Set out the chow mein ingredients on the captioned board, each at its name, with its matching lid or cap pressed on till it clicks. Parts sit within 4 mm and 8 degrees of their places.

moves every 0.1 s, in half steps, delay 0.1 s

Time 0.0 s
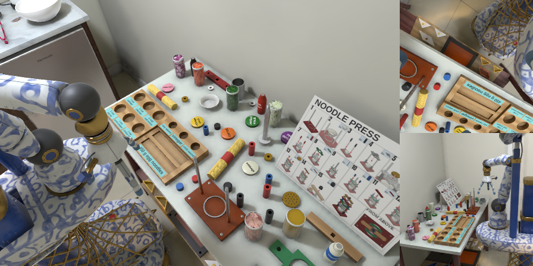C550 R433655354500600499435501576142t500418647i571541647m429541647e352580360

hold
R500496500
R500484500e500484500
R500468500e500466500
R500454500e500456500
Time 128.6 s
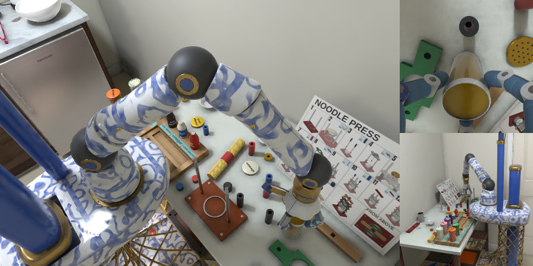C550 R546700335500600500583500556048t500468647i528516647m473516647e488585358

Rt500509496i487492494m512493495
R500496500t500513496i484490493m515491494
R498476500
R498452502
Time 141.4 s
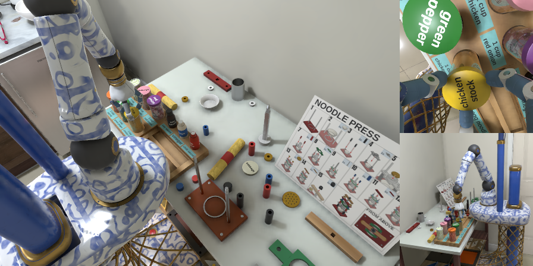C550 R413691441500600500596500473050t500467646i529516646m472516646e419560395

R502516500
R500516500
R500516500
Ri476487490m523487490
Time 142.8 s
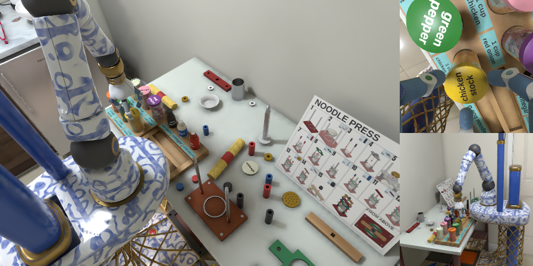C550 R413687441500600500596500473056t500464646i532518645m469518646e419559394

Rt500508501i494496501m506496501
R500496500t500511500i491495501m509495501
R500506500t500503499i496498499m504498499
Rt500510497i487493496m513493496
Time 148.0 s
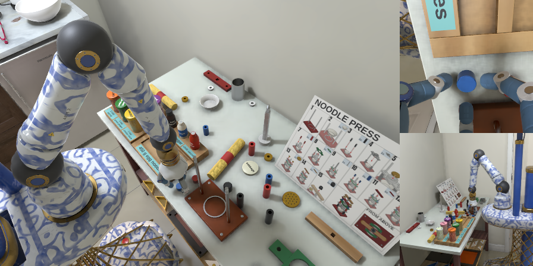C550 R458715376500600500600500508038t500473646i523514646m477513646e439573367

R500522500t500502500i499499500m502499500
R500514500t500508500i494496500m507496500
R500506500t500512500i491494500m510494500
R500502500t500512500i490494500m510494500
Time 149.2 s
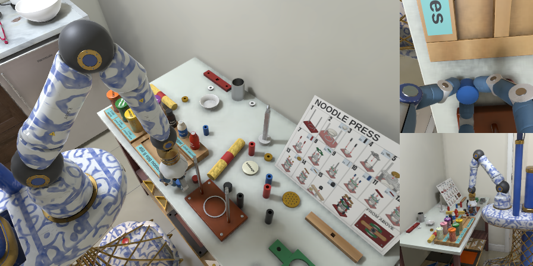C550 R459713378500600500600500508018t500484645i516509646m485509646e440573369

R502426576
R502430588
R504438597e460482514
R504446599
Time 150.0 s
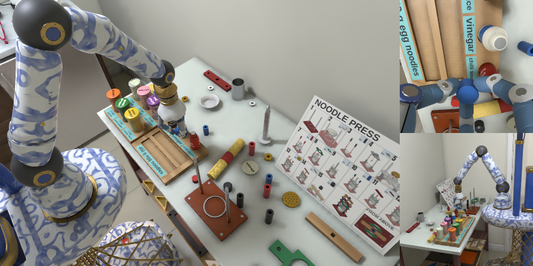C550 R460687415500600500600500508018t500484645i516509646m485508646e421564376

R504488568
R503504544
R502508521
hold
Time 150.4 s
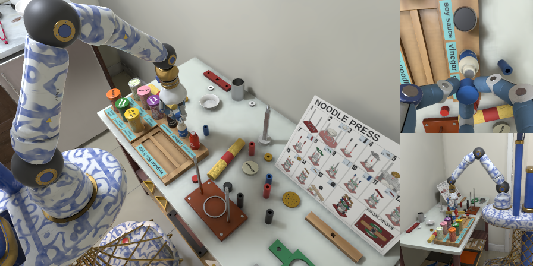C550 R460685428500600500600500508018t500484645i516509646m485508646e422567382

hold
hold
R502508500
R504518501
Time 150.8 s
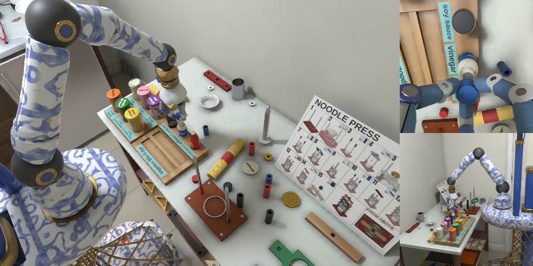C550 R460686428500600500600500508018t500484645i516509646m485508646e422567382

R502528500
R500532500
R500528500
R500522500
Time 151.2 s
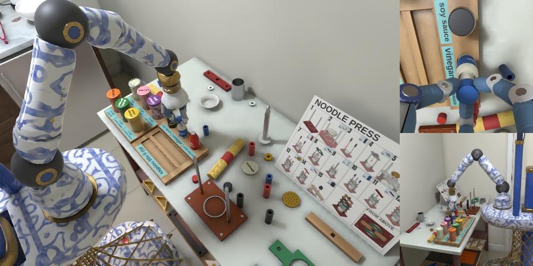C550 R460692429500600500600500508018t500484645i516509646m485508646e424569385

R500518500
R500518500
R500520500
R500522498
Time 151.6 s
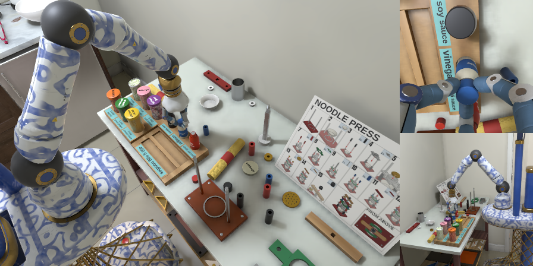C550 R460695429500600500600500508018t500484645i516509645m485508645e426571386

R500522498
hold
hold
R500510500t500511495i485491492m515491492
R500502500t500500501i499500500m501500500
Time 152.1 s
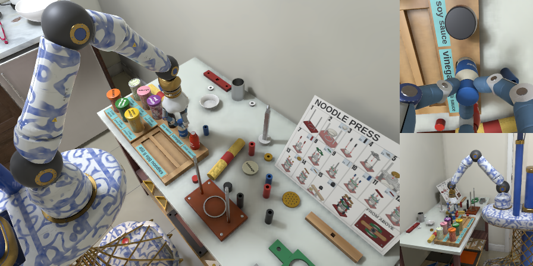C550 R460695429500600501600500508018t500484645i516509645m486508645e426572387

R500500500t500499500i501500500m499500500
R500500498t500499500i501501500m499501500
R500498498t500498499i501501500m499501500
R500494498i501501500m498501500
R502478498500504500500t500493500i505503500m494503500
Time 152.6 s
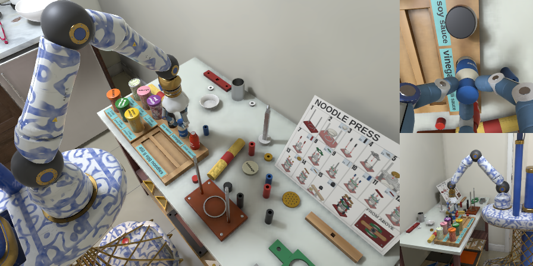C550 R460695429500600500600500508024t500481645i518510645m483510646e426571386

R507460495500508498500t500493501i505503501m494503501
R519448486499516496500m495503501
R536448473499522494500
R555462462500528492500
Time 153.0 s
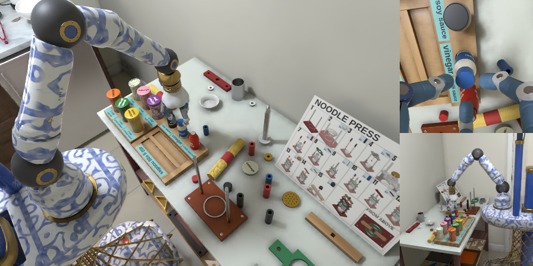C550 R462688427502600500600498502036t500474646i523513646m478513646e423568383

R567478453500532492500t500496500i503502500m497502500
R572494448498534491500t500491500i507505500m492505500
R574506448498534491500t500486500i512507500m488507500
R574516448498534491500t500488500i511507500m488507500
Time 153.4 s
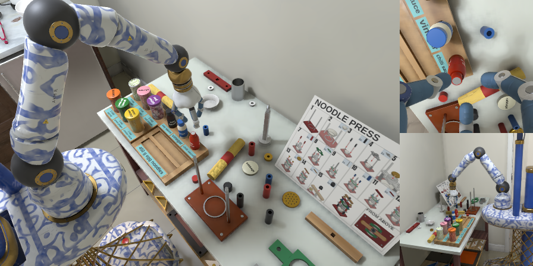C550 R476682418507600498598493480043t500470646i526515646m475515647e423567380

R574522448496534489500
R572530448496532489500m496502500
R567540453496532491500
R558552459495530493500
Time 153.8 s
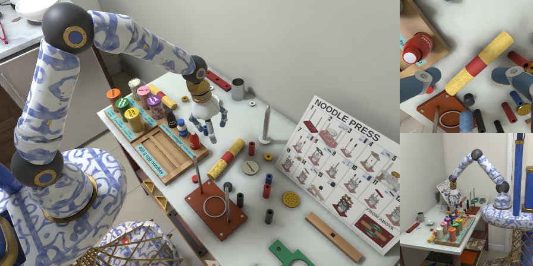C550 R492687407512599494589486456068t500458646i536521646m463521647e430571382

R545560469495526493500
R528556481497520493500
R514548493497512495500
R504528499
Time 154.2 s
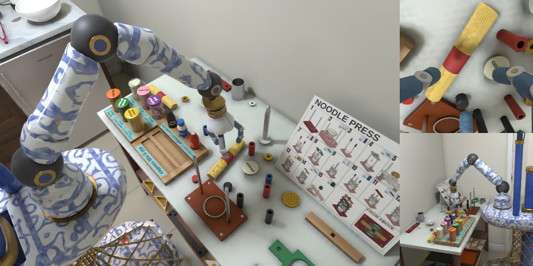C550 R502699400515598488578481440069t500458646i537521646m463521647e438580387

R500510500500502498500
hold
hold
R498514500
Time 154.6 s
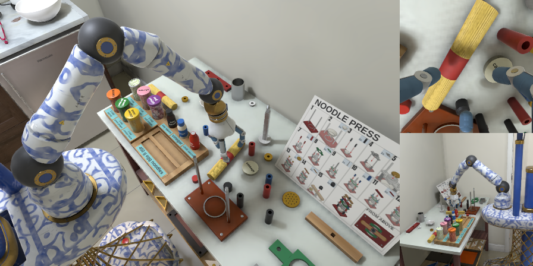C550 R502702400515598488576480438069t500458646i537521646m463521647e439582388

R498530500
R500538500
R500538500
R500538500
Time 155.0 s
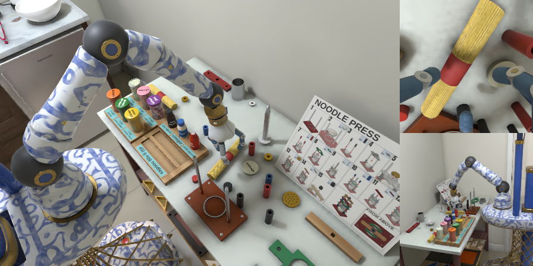C550 R502708400515598488576480438069t500458646i537521646m463521647e441585390

R500538500
R500532500
R500524500t500502500i498498500m503499500
R500514500t500508500i493496500m507496500
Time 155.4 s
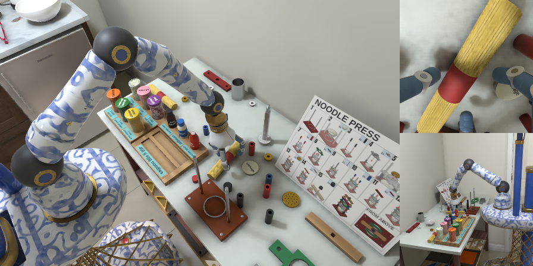C550 R502715400515598488576480438069t500458646i537521646m463521647e444590392

Rt500511500i490494500m511494500
Rt500511500i490494500m511494500
Rt500505501i490494500m509495500
Rt500502499i497498498m503498498
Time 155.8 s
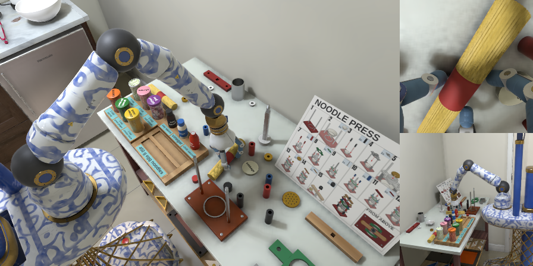C550 R502717400515598488576480438050t500467646i529517647m472516647e444592392

R500500500t500507497i490494495m509494495
R500496500t500513494i484491492m515490492
R498478502500496500500m514491493
R496454501500492500500t500516495i486491494m515490494
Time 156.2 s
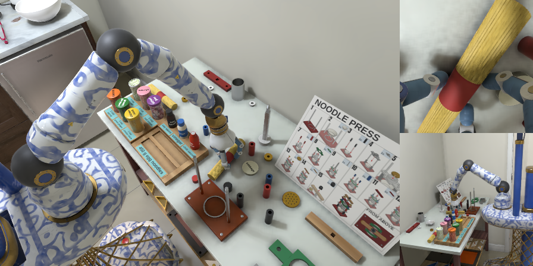C550 R502717400515598488576480438041t500468646i523514644m477514645e444592392

R487426503500480500500t500517495i490492496
R476408507500470500500m511491495e461430461
R465408511500466500500t500516495i490492496m511491495
R456416513500464502500
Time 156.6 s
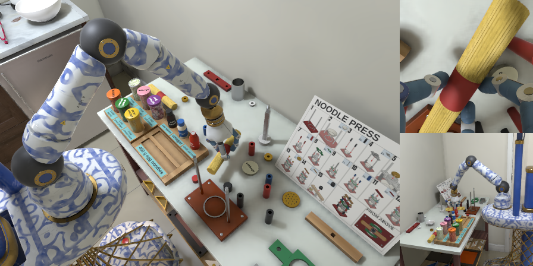C550 R500704401517598490584480449035t500469646i518513644m481514644e438581387

R450430516498462502500
R443440519498462502500
R438448522500462502500
R436456523500462502500
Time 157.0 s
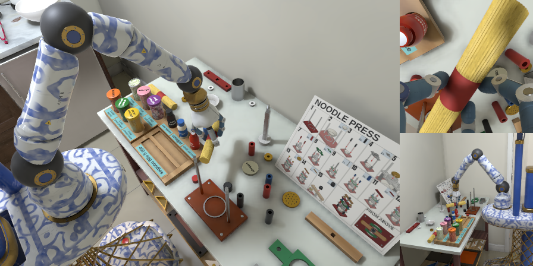C550 R489688404520598494594479474035t500469646i518513644m481514644e427568380

R434462521500464502500
R432466523500464502500
R432472523500462502500
R432476525500462502500
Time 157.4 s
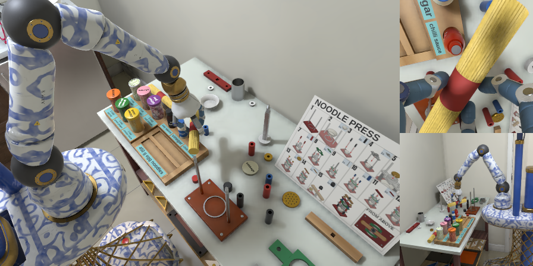C550 R475680409520598500598480501035t500469646i518513644m481514644e417561374

R429484526502462500500
R432496525502462500500
R434514523500462502500
R440534522500464502500
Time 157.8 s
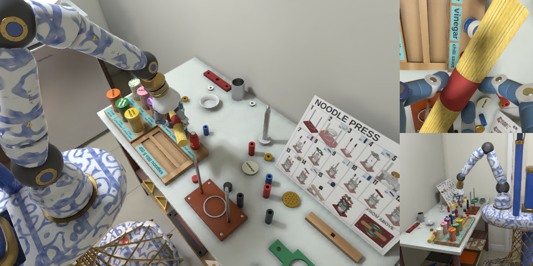C550 R461677414520598506594479528035t500469646i518513644m481514644e409557369

R451560518500464502500
R461580512500464502500
R474592509500468500500i490491494m511489494
R485596505500474500500
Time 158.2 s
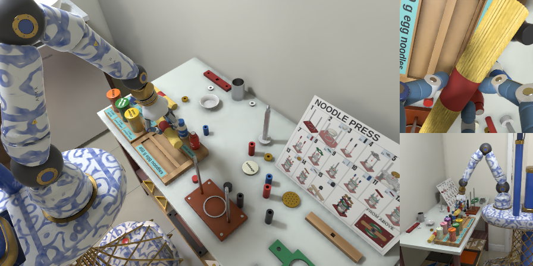C550 R450689418517598510583480552035t500469646i518513644m481514644e412560375

R494582501500484500500
R500560498
R500528498
hold
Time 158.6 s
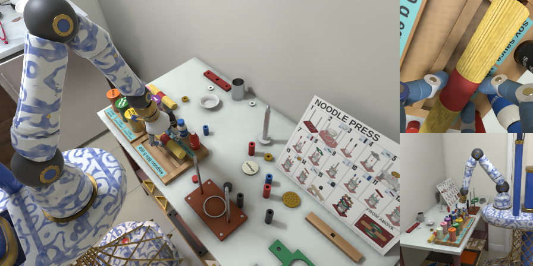C550 R448707419515598513575480562035t500469647i518513644m481513644e419569389

hold
hold
R500498500
R502502500
R504508501500502500500
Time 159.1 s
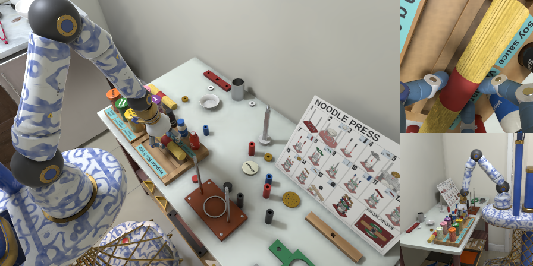C550 R448708419516598513576480562035t500469647i517513644m481513644e419570390

R504510501502504502500
R502508500
R500508498
R500508498
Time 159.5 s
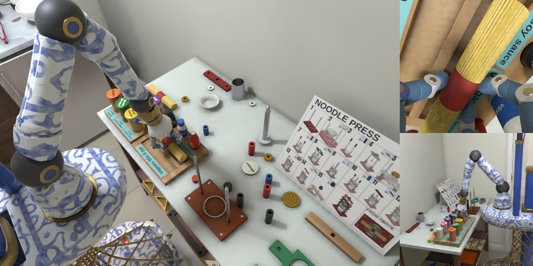C550 R449710419515598513577480561035t500469647i517513644m481513644e421571391

R500508500
R500508500
R500508500
R500508498
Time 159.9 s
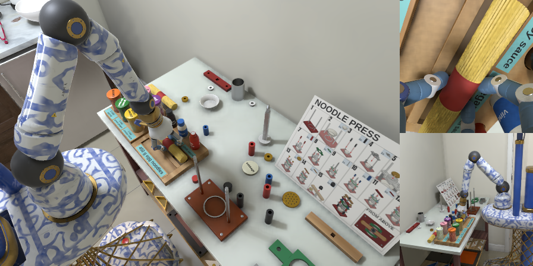C550 R448712419515598513577480561035t500469646i517513644m481513644e421573393

R500498500
hold
hold
hold
R500498498
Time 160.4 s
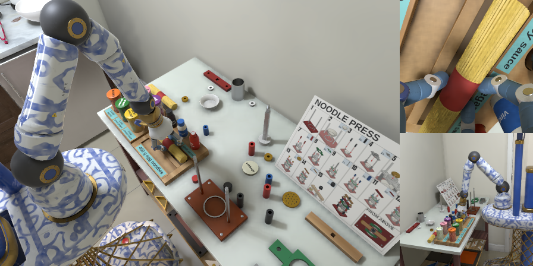C550 R448712419515598513577480561035t500469646i517513643m481513644e422573393

hold
R500500498t500512496i493494497m508492496
Rt500504499i498498499m503497499
Rt500499500i501500500m499500500
Rt500498500i501500500m499500500
Rt500498500i501500500m498500500
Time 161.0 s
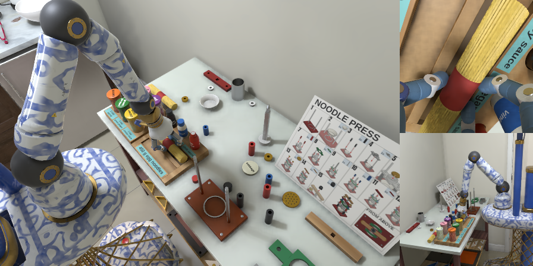C550 R449712419515598513577480561037t500468647i518514644m481514645e422573393

Rt500498500i502500500m498500500
Rt500497500i502501500m497501500
Rt500496500i502501499m497501500
Rm497501500
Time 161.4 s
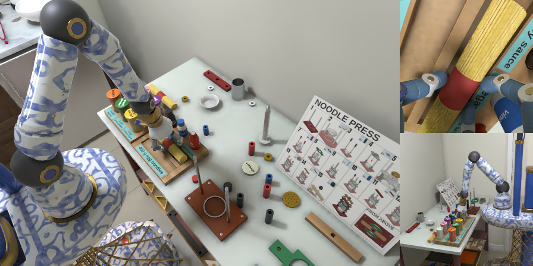C550 R449712419515598513577480561040t500466646i520515644m479515644e422573393

Rt500496501i501500500m499500500
R500498500
R500482498
R501462496500496500500
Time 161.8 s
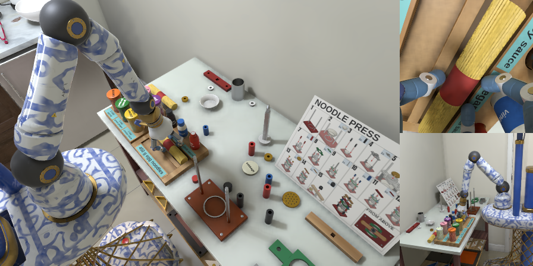C550 R448712419515598513577481561045t500463647i522515644m477516644e422573393

R506442489497490504500t500502500i504501501m496501501
R515432477495486505500t500503500i506502502m495502502
R527440461495484505500i506502502m494502502
R533460448492482507500i505501501
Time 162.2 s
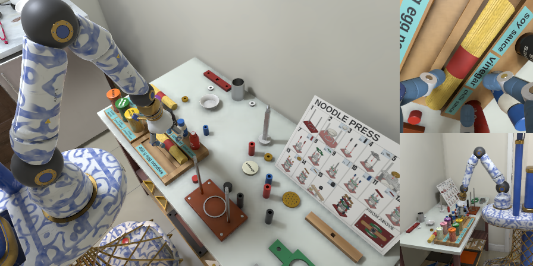C550 R451700415512599512572483567049t500464647i526517645m474517646e422566380

R544486436492478509500i503500501
R551506423490476508500t500504500i499498501m502498500
R552522419491476506500t500506500i497498501m504497500
R554530417491474506500t500506500i496498500
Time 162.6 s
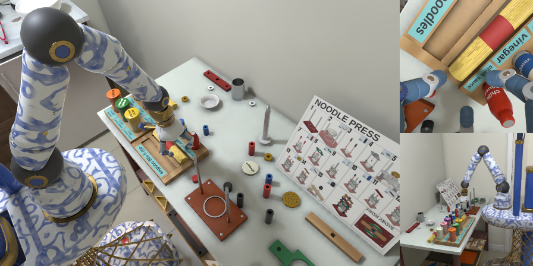C550 R460698401506600508561491578050t500467647i528516647m472517646e429564365

R551536421491474506500t500505500i496498500m504498500
R545540432491476504500t500505498i494496498m505497498
R531540451491482502500t500501500i498499500m501499500
R518536471494490501500
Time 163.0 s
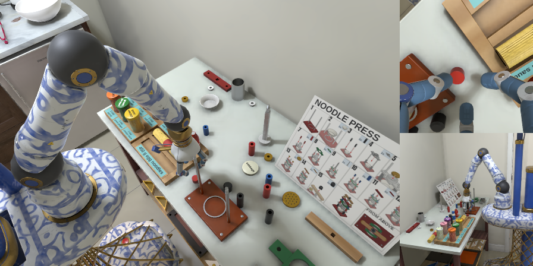C550 R470706385500600502546498589037t500474646i523513646m477513646e440571356

R509522488496494501500m499500501
R503508496498498500500
R500500500
hold
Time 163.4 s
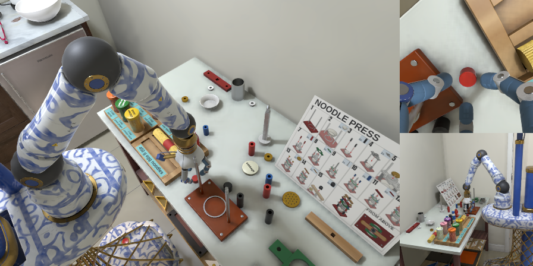C550 R472710383500600500543500590039t500472647i523514647m476513646e444575356

hold
hold
R502514502
R505530503
R505534503
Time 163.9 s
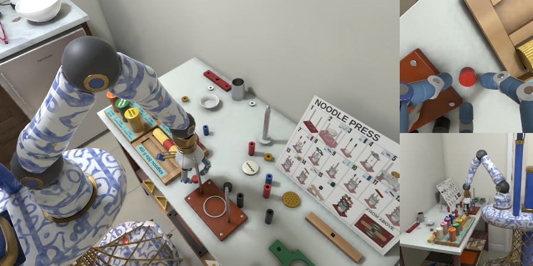C550 R472711383500600500543500590039t500472647i523514647m476513646e445575357

R502530502
R500526500
R500522500t500504500i498498500m502499500
R500514500t500509500i493496500m507496500
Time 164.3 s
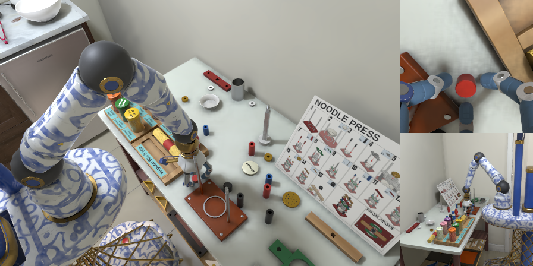C550 R473717383500600500543500590039t500472647i523514647m476513646e449580360

R500506500t500513500i489494500m510494500
Rt500513500i489494500m510494500
Rt500506500i491495500
Rt500505497i493496496m507496496
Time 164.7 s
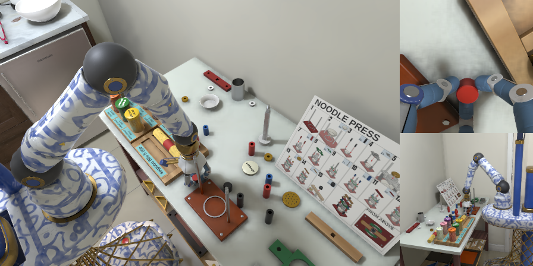C550 R472719384500600500543500590022t500483648i517510647m483510647e450581361

Rt500515491i481489488m519489488
R502502498t500524485i472484478m529484478
R501484504t500525484i470483477m530483477
R499464514
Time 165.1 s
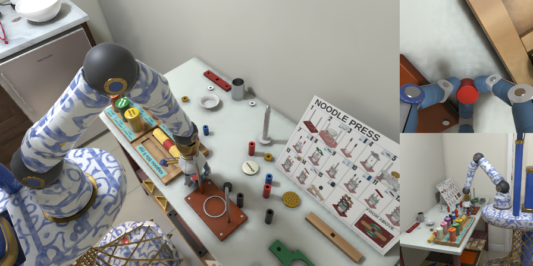C550 R473719384500600500543500590019t500484647i516509646m484509646e450581361

R498442530
R499426545t500523486
R499420555
R499418561
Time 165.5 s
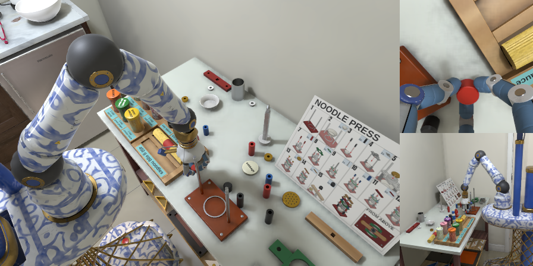C550 R472708389500600500543500590018t500485646i515509646m485509646e444574360

R499416563
R499418563
R499422561
R498436557e481488502
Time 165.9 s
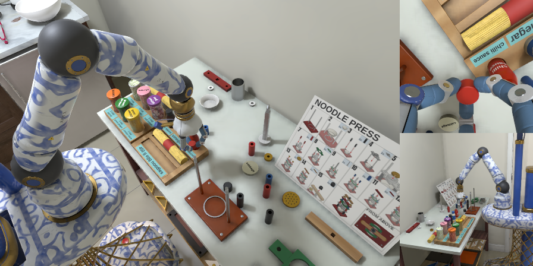C550 R472690402501600500543500590018t500485646i515509646m485509646e435568361

R500460549
R500488539
R499516524
R500530512
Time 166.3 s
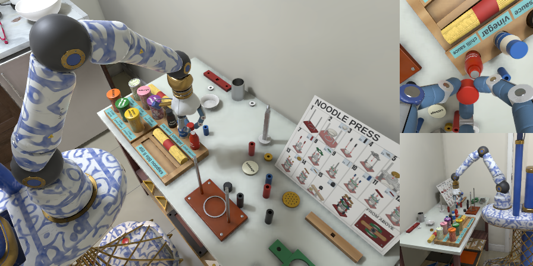C550 R472681412500600500543500590018t500485646i515509646m485509646e433567363

R501524504
hold
hold
hold
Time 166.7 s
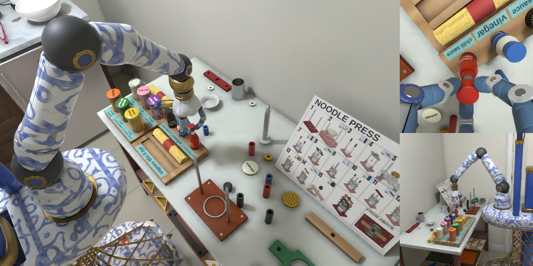C550 R472685414500600500543500590018t500485646i515509646m485509646e435569365

R502510500
R504520501
R504526501
R502528500
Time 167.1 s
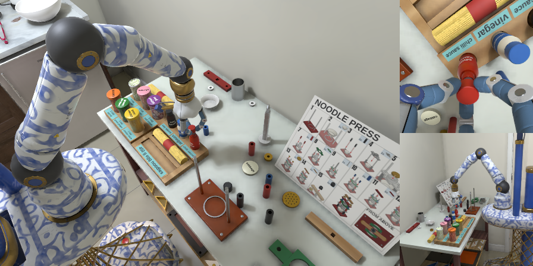C550 R472688414500600500543500590018t500485646i515509646m485509646e437570366

R498526500
R500520500
R500518500
R500518500
